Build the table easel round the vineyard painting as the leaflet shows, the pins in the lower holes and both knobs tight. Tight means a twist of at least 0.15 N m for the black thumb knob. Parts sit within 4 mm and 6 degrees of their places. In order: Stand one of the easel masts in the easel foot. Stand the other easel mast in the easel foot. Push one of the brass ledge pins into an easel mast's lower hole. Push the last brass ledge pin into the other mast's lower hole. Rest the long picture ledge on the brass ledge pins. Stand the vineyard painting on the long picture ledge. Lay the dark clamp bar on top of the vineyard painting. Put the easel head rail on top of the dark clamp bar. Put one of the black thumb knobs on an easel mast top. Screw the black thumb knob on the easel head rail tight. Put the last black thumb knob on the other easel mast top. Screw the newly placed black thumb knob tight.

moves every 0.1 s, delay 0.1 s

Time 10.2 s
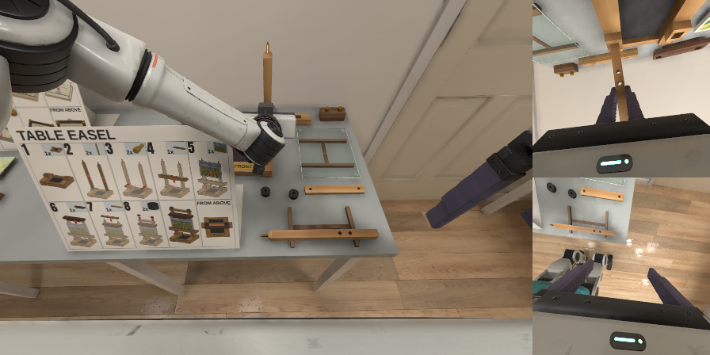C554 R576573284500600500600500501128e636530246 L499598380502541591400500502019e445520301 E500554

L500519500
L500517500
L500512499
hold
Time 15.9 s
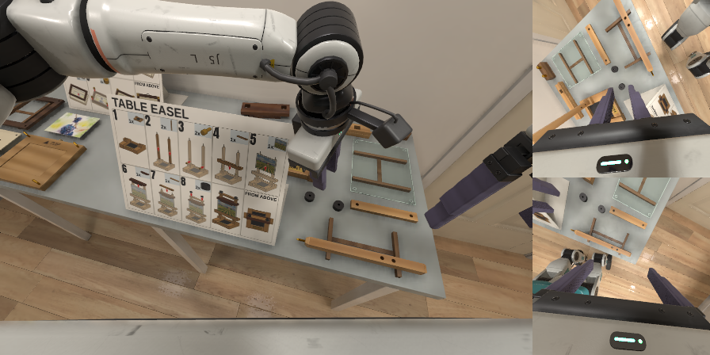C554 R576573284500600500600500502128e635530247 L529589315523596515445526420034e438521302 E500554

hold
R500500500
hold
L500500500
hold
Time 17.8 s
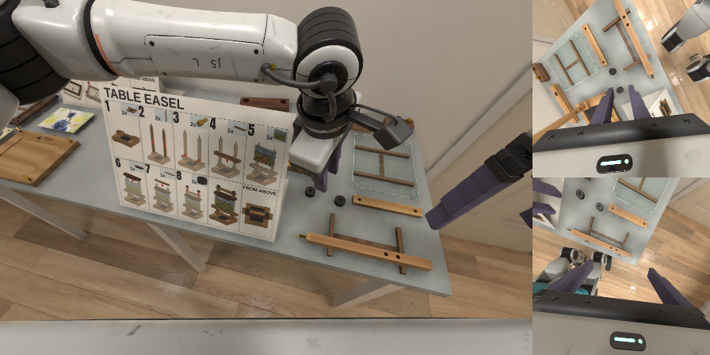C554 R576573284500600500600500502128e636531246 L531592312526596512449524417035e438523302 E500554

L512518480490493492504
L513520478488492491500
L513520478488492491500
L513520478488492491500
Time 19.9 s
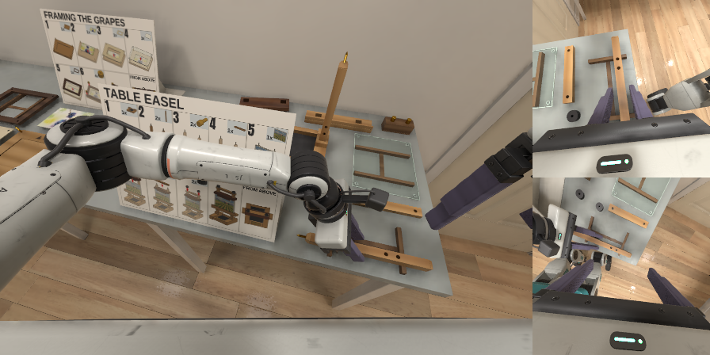C554 R576573284500600500600500502128e636531246 L553625290554583487477500403038e442557299 E500554

L503505499
hold
hold
L500500500500501500462
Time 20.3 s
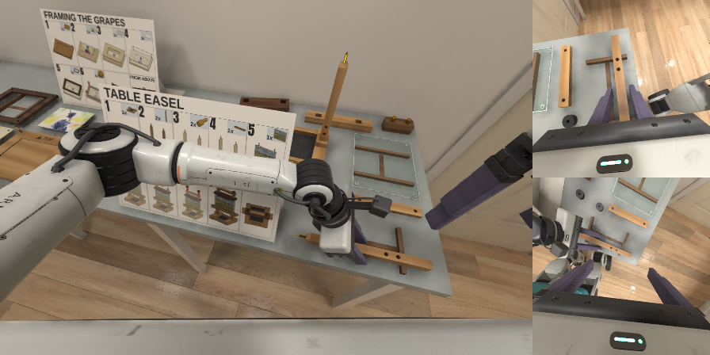C554 R576573284500600500600500502128e636531246 L554626290554583487477500403038e443558299 E500554

hold
hold
hold
hold
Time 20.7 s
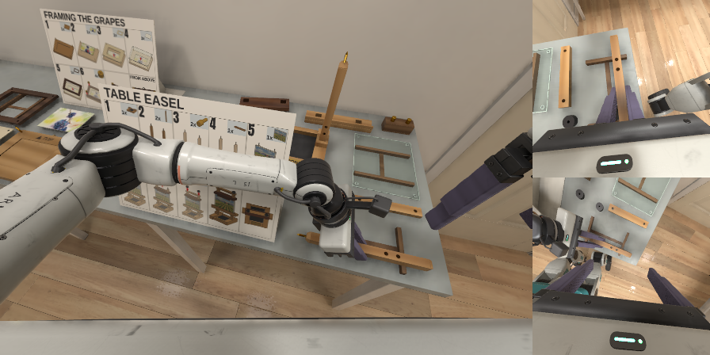C554 R576573284500600500600500502128e636531246 L554626290554583487477500403019e443558299 E500554

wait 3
L507498499500496500500
L514497499500493500500
L521497499500490500500
L524499499500488499500
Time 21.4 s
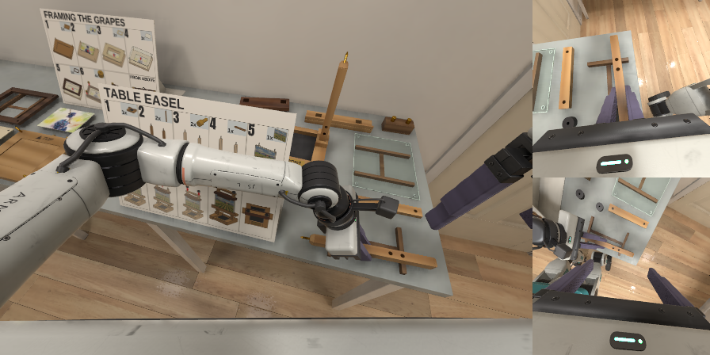C554 R576573284500600500600500502128e636531246 L559626290555583492486500401019e448558299 E500554

L519501499500490499500
L512502499500494500500
L505502500
L502501500500500500515
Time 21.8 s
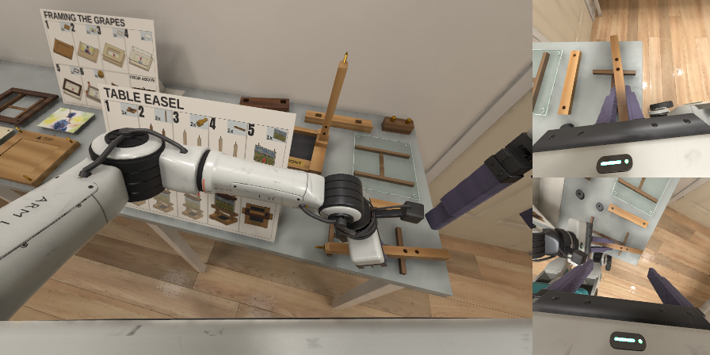C554 R576573284500600500600500502128e636531246 L565626289556583497496500400019e454559297 E500554

hold
hold
hold
hold
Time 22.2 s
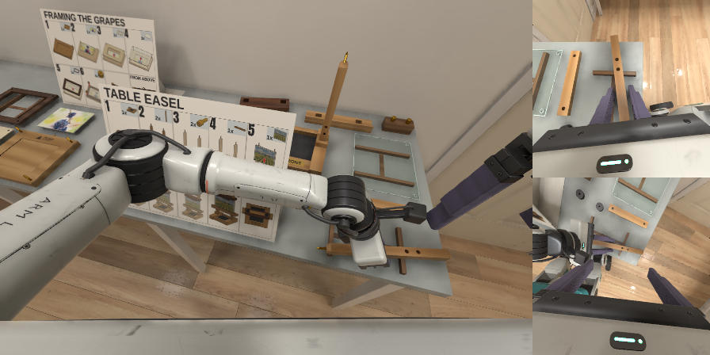C554 R576573284500600500600500502128e636531246 L565627289556583497496500400034e454559297 E500554

hold
L496500501500500497500
L492500501500500493500
L487500501499500488500e466510501
L483499501499500485500
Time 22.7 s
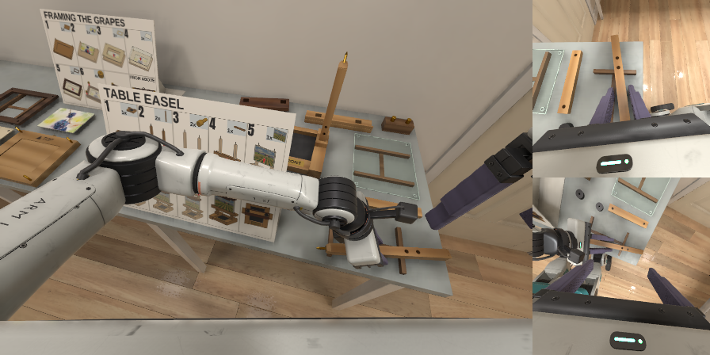C554 R576573284500600500600500502128e636531246 L563626289562579497496500400034e445562297 E500554

L481499501499500483500
L481499500499500484500
L485499500499500487500
L490499500499500491500
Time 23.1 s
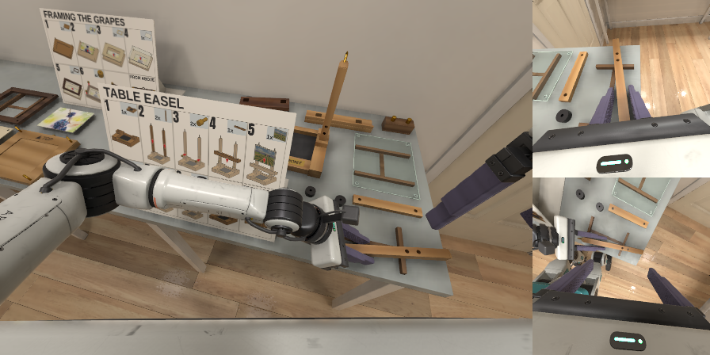C554 R576573284500600500600500502128e636531246 L555626290578562497496500400034e427569293 E500554

hold
L499500500500500499500
hold
hold
L500500500500500500466
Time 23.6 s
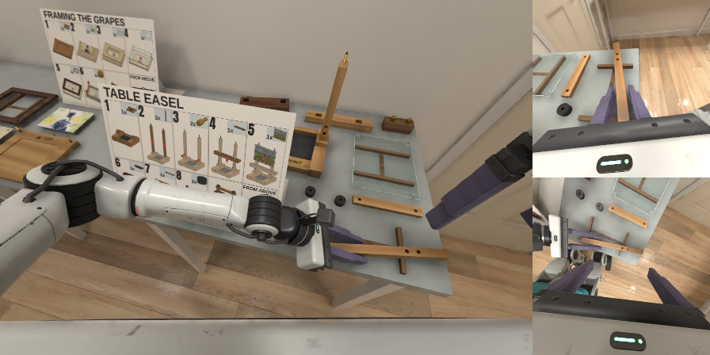C554 R576573284500600500600500502128e636531246 L553625290582557497496500400034e425570292 E500554

hold
hold
hold
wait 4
L500491500
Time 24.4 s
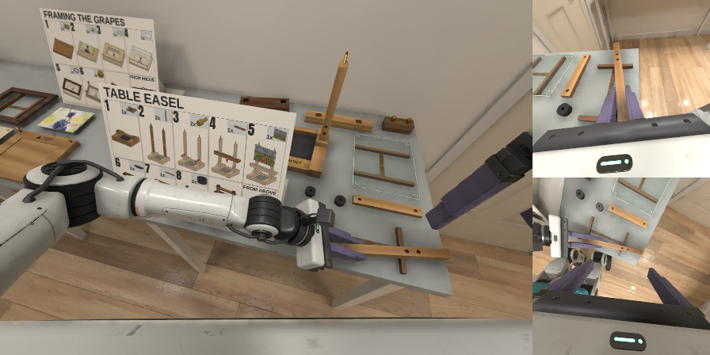C554 R576573284500600500600500502128e636531246 L553625290582557497496500400019e425570292 E500554

L499480501
L498470504502502501500e499476511
L497466507505505503500
L495467512508508506500
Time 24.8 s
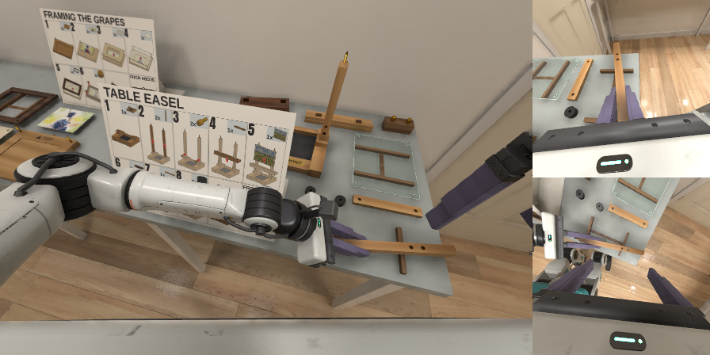C554 R576573284500600500600500502128e636531246 L552614292580560496493504400019e424561296 E500554

L492470516511510507500
L490473519512510508500
L490473520512510508500
L491473520512511508500
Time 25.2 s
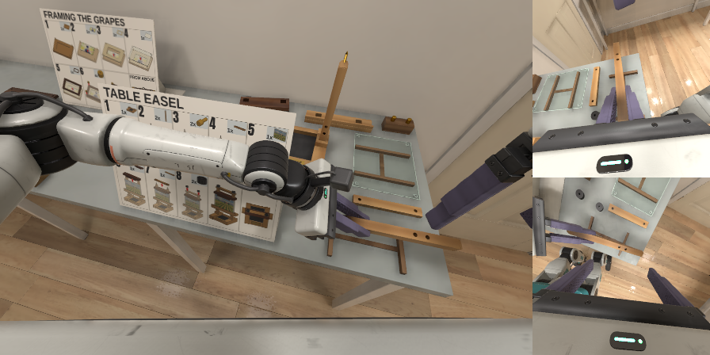C554 R576573284500600500600500502128e636531246 L549603298573569496479517404019e426542301 E500554

L491473520513511509500
L491473521513511509500
L490473522512511508500
L489475522511511508500
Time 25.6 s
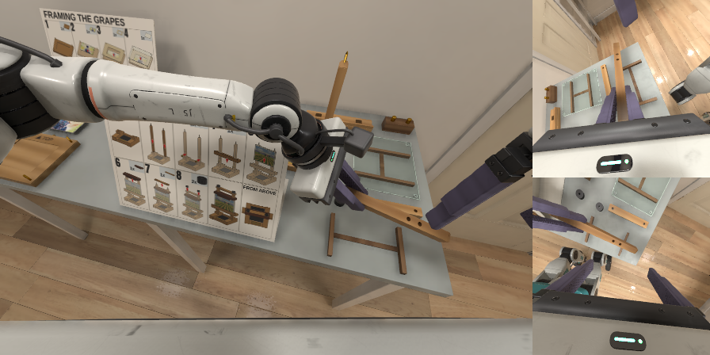C554 R576573284500600500600500502128e636531246 L544591307562578498460530414019e428530302 E500554

L489476523512511509500
L489477524512511509500
L488479526511510509500
L488480528511511509500
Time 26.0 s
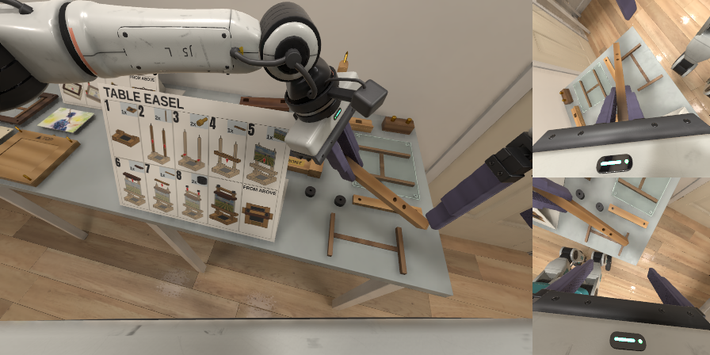C554 R576573284500600500600500502128e636531246 L539581317551586502441537428019e432521301 E500554

L488481528511511510500
L487482529511511510500
L486483530511511509500
L486484531511511509500
